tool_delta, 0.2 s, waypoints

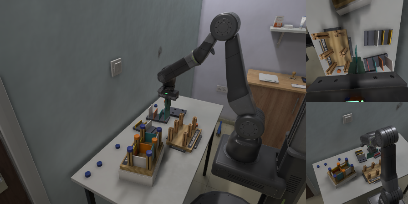R 91 570 983, -1 100 0, -87 -1 50, 3. Base. Camera 747, 0 47 88, 100 -1 0

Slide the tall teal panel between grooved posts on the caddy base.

R460444476501500497501 B501500500
